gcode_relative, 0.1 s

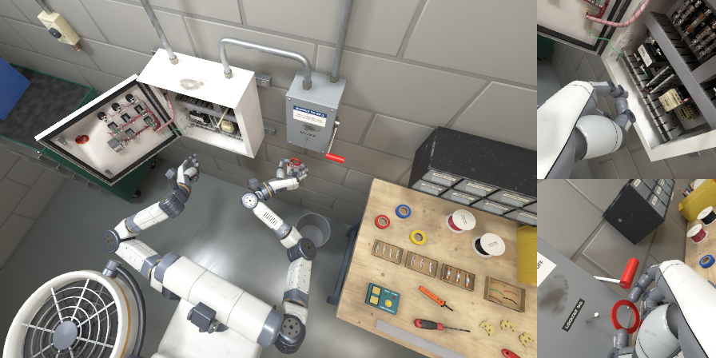R 581 -24 361, 100 0 -4, 0 -100 1, 22, tips 17 21 107, 17 71 108, 6 45 63, -10 42 56, -22 42 51. L 453 292 352, 79 -40 -45, -31 -91 28, 0, tips 33 -78 95, 29 -110 121, 5 -40 64, -10 -38 59, -22 -37 55. Camera 155 -160 1238, 34 22 -92, 37 -93 -8

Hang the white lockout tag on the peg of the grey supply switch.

T1 G91 G1 X2.4 Y-0.4 Z0.6 A0.0 B0.0 C0.0 S6.6
